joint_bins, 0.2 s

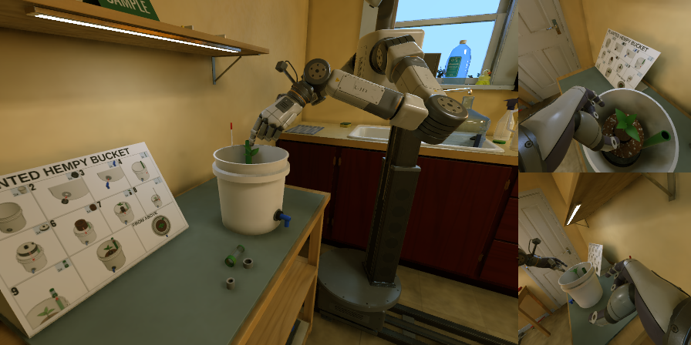R joints 46 45 -69 125 38 -23 85, 426 53 343, -18 87 -46, 94 30 18, 55, tips 15 -1 125, 15 94 125, 6 44 74, -10 40 66, -21 39 59. L joints -13 57 23 116 42 -73 78, 493 489 300, 38 -34 -86, -55 -83 8, 46, tips 15 -5 125, 15 -88 125, 7 -44 74, -10 -40 66, -21 -39 59. Torso joints 865. Base. Camera 419 1206 456, 11 -93 -34, -99 -11 1

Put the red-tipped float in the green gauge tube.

128 128 128 128 128 128 128 146 128 128 128 128 128 128 128 128 128 128 128 128 128 128 128 129 131 133 130 133 122 127 122 128 128 128 128 128 128 128 128 128 128 128 128 128 128 128 128 128 128 128
